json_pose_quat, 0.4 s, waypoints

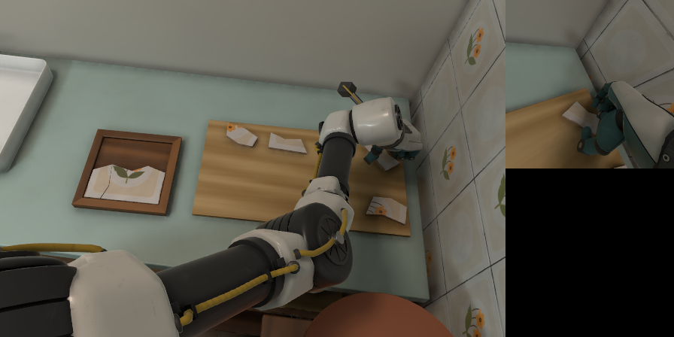R 339 -752 29, -1 0 -100, 26 -97 0, 23, tips 16 20 106, 16 73 108, 6 43 74, -10 40 66, -21 39 60. Base. Camera -57 -307 779, 49 -18 -85, -28 -96 4
{"arm": {"position": [0.339, -0.752, 0.029], "rotation": [0.002, -0.992, -0.130, 0.003], "gripper": 0.023, "thumb": [0.016, 0.020, 0.106], "index": [0.016, 0.073, 0.108], "middle": [0.006, 0.043, 0.074], "ring": [-0.010, 0.040, 0.066], "little": [-0.021, 0.039, 0.060]}, "base": [0.000, 0.000, 0.000]}

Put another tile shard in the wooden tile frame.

{"arm": {"position": [0.340, -0.752, 0.012], "rotation": [0.001, -0.991, -0.130, 0.002], "gripper": 0.025, "thumb": [0.016, 0.019, 0.106], "index": [0.017, 0.074, 0.107], "middle": [0.006, 0.043, 0.075], "ring": [-0.010, 0.040, 0.067]}}
